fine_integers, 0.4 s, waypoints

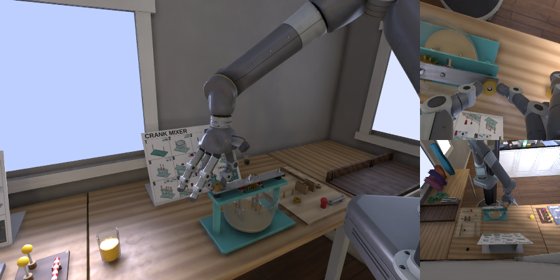R 286 475 1002, -4 4 -100, -69 72 5, 22, tips 0 -24 176, 30 108 170, 0 21 178, -30 107 170. Base. Camera -318 446 1342, 94 8 -32, 9 -100 1
28570,47500,100196,11678,-28919,-749,2239,0,-2446,17563,3034,10839,16986,0,2123,17768,-3034,10727,16955,0,0,0

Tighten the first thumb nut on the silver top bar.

28495,47484,100273,-538,-31378,-809,792,0,-1063,17095,3034,10234,17304,0,196,16993,-3034,9567,17592,17,3,0
